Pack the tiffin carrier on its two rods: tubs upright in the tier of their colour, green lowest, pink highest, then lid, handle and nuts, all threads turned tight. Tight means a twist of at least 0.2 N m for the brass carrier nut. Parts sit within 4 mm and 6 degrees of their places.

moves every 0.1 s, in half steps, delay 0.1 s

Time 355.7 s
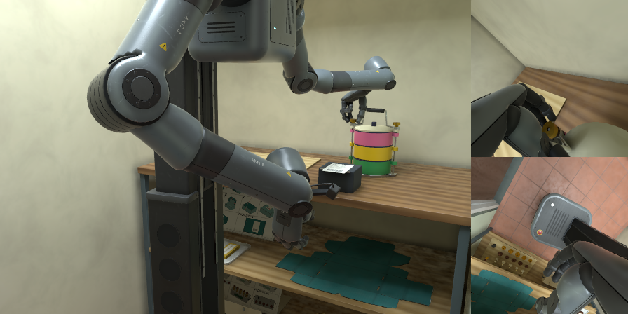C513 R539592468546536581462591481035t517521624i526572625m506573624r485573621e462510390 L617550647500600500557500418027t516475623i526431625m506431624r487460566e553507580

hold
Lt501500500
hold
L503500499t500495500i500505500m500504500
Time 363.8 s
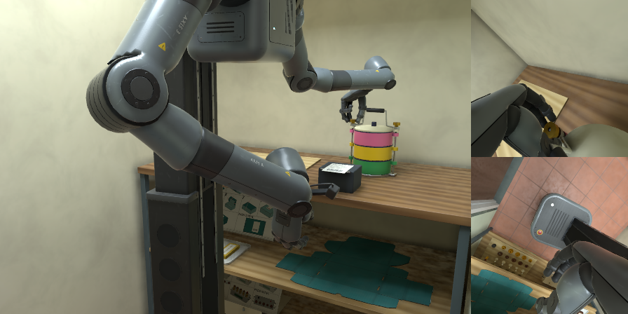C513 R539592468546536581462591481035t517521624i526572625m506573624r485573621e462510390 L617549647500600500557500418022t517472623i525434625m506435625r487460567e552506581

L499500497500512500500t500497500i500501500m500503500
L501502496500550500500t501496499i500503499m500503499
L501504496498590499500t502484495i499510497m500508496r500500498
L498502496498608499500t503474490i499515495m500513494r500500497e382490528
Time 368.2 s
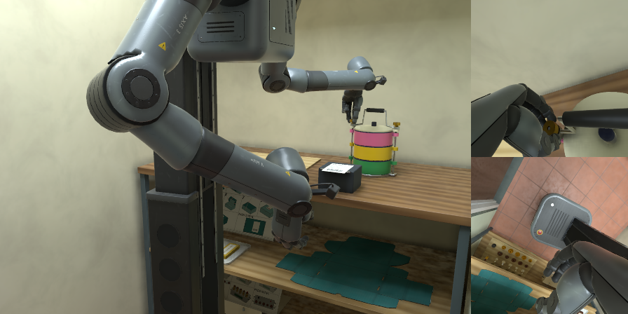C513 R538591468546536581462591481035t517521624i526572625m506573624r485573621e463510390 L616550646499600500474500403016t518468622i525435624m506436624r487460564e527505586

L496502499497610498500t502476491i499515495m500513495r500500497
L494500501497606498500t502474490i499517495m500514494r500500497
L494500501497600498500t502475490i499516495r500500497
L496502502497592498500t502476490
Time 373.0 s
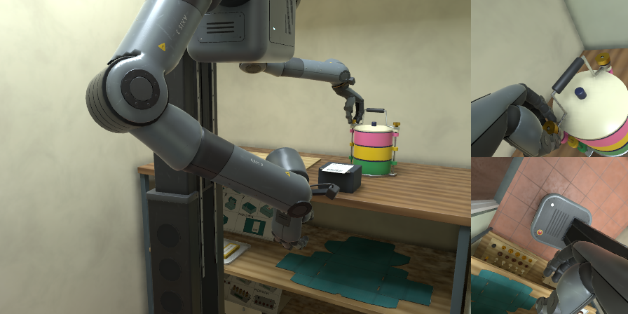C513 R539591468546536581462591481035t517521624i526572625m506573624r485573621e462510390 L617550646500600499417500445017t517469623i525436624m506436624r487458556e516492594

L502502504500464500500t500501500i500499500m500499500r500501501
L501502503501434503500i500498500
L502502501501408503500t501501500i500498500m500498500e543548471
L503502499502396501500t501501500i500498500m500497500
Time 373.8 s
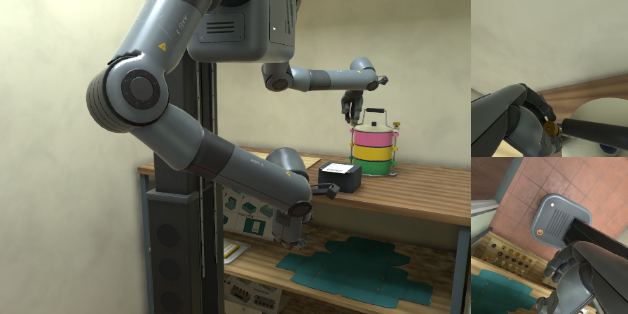C513 R539592468546536581462591481035t517521624i526572625m506573624r485573621e462510390 L617550647501600499527499404024t517473624i525432624m506433624r487459557e541507584

L499498502501428503500
L499498502501458503500t500502500r500500502
L500498500
hold
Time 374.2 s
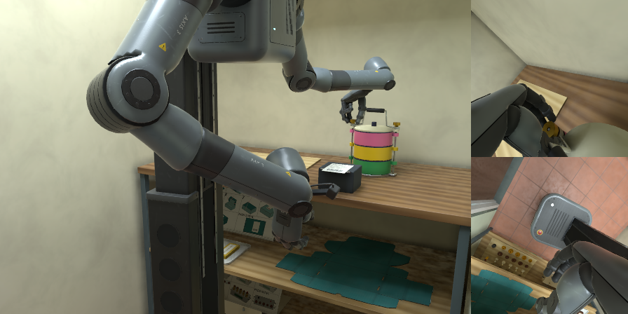C513 R539592468546536581462591481035t517521624i526572625m506573624r485573621e462510390 L617550647500600499557499418025t517474623i525433624m506433624r487459559e552506581

hold
L502500501500502500500t500497500i500501501m500502501r500501508
L503500499503504499500t500495500i500503501m500503501
Li500504500m500504500
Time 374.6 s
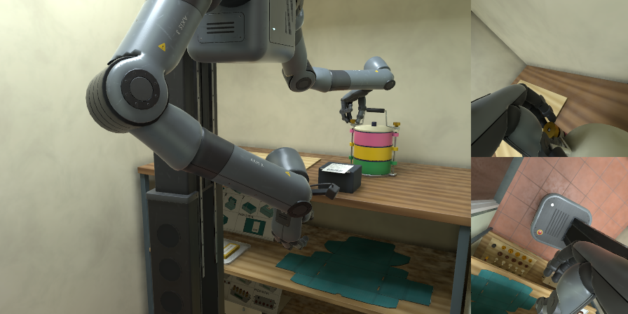C513 R539592468546536581462591481035t517521624i526572625m506573624r485573621e462510390 L617550647500600500556500417022t516473624i525434625m506434625r487460565e551506582

L501500498500510500500t501496499i500501499m500500499r500500501
L501502498499544502500t502487496i500505498m500505498r500500498e451500515
L501502496499578502500t503479493i499509497m500509496r500500497
L498500496498592499500t502482494r500500497
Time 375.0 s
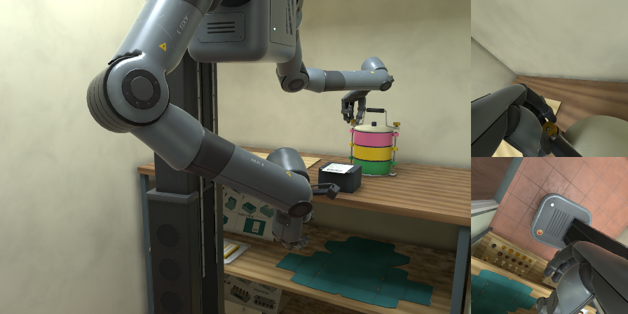C513 R539592468546536581462591481035t517521624i526572625m506573624r485573621e462510390 L617550646499600500518501402017t517468623i525436624m506435624r487460564e541506584

L497500498497596498500t502477492i499512496m500512495r500500497
L496502499498596499500t502475490i499513495m500513494r500500497e407470526
L497502501498596499500t502474489i499514495m500514494r500500497
L496500502498596499500t502475490i499513496m500513495r500500497
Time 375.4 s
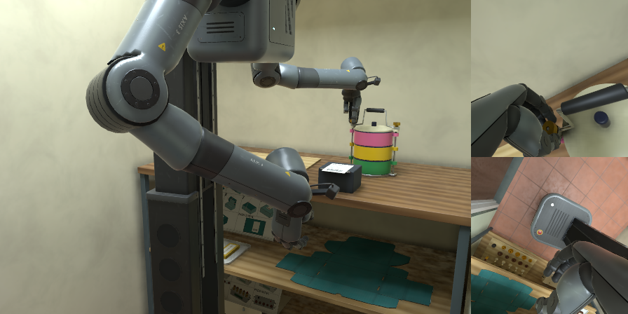C513 R539591468546536581462591481035t517521624i526572625m506573624r485573621e462510390 L617550646499600500455500410016t517468623i525436624m506435623r487460561e522500590

L498500503499590497500
L499500504499556497500t502476490i499512496r500499497
Lt502478491i499511496m500511495
Lt501480493i499510497m500510496
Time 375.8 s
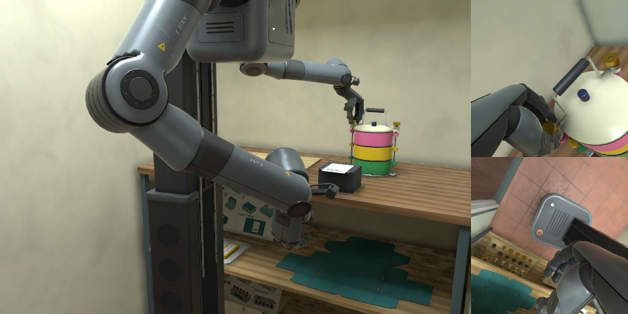C513 R538591468546536581462591481035t517521624i526572625m506573624r485573621e462510390 L617550646500600501422500438016t517468623i525437624m506436624r487459558e516494593

Lt501481493i499509497m500509496r500499499
Lt501486495i500506498m500507497
L501500506500486500500t500495498i500502499m500502499
L502500504500468500500t500501500i500499500m500499500r500501501e513516492
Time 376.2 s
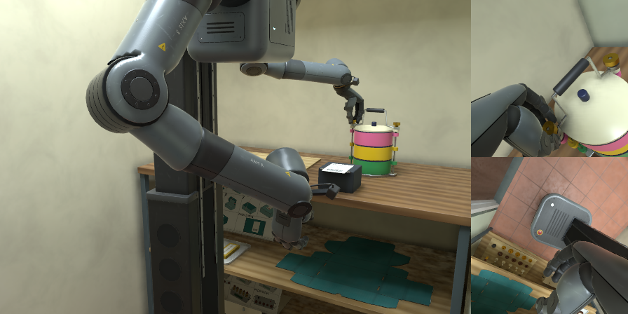C513 R539591468546536581462591481035t517521624i526572625m506573624r485573621e462510390 L617550646500600500425500434017t517470623i525437624m506436623r487458557e516494593

L502500504500440500500
L502500501500414500500t500501500i500498500m500498500
L503502499501402503500i500498500m500497500
L504500501501402503500i500498500m500498500e583532477
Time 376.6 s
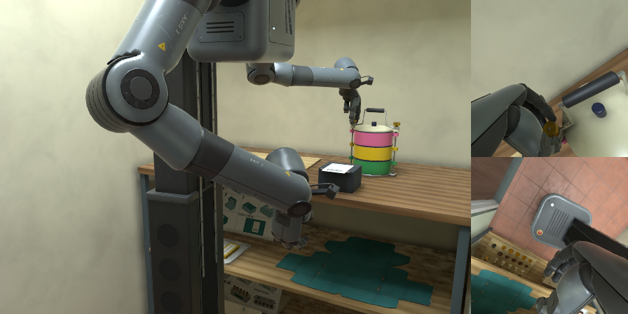C513 R538591468546536581462591481035t517521624i526572625m506573624r485573621e462510390 L617550647500600499482499402023t516473623i525434624m506433623r487459558e526503588

L504498501502402501500t501500500m500501500
L503498499503404502500i500501500m500501500
L502498501502414504500
L499498502501428503500
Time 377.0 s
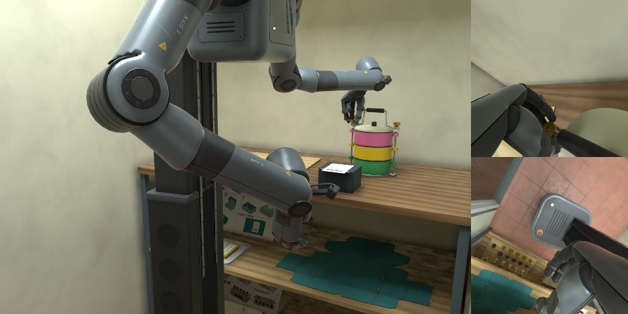C513 R539591468546536581462591481035t517521624i526572625m506573624r485573621e462510390 L617550647500600500541500409023t517473623i525434624m506433624r487459558e546507583

L500498500502458501500
L500500500
Lt501500500
hold
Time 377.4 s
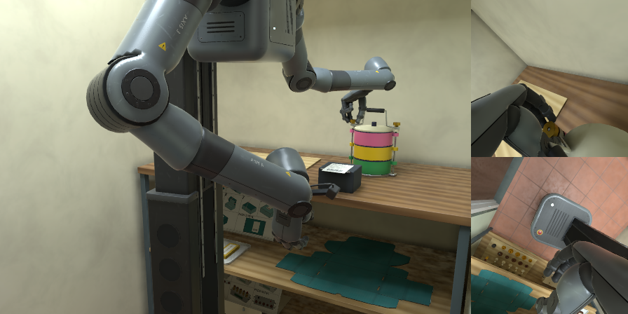C513 R538591468546536581462591481035t517521624i526572625m506573624r485573621e462510390 L617550647500600501557500418023t516473623i525434624m506433624r487459558e552506581

Lt501502501i500500501m500501501r500501509
L502500501499500502500i500502501m500503501
L502500501497502501500i500503501
L501502498497504501500t501492499i500503499m500502499r500499502
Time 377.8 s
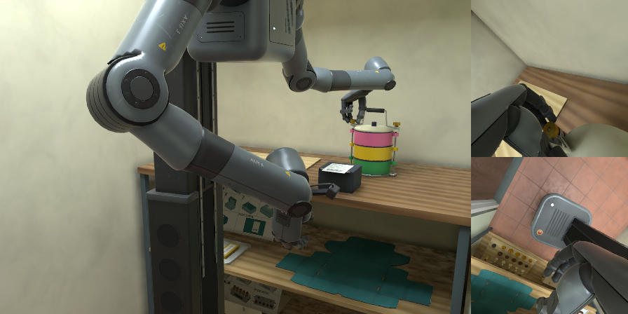C513 R539592468546536581462591481035t517521624i526572625m506573624r485573621e462510390 L617550647500600500556500417024t516475624i525435625m506435625r487460566e552506581

L501502498499510502500t502478494i499509497m500508497r500499498e487498508
L502502497499542502500t504468488i499514494m500513494r500500497
L501502496498578499500t504473490i499513495m500512495r500500497
L498502496498594499500t503476492i499513496m500513495r500500497
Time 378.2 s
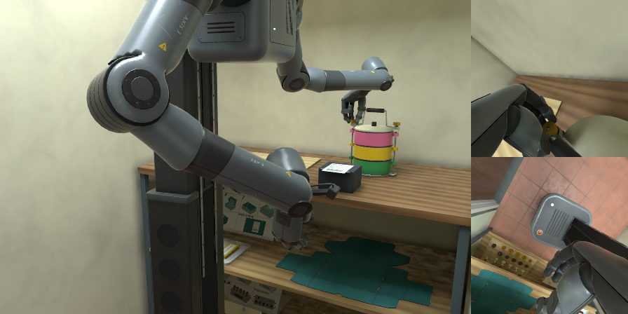C513 R539592468546536581462591481035t517521624i526572625m506573624r485573621e462510390 L617550646499600500527500404016t517468623i525436624m506436624r487460564e541506584

L497502498498596499500t503475490i499515495m500514494r500500497e401482525
L497502498498596499500t502476491i499514496m500513495r500500497
L498502499497596498500t502479492i499513496m500511495r500500497
L497502501497596498500t501482493i499512496m500510496e437452529
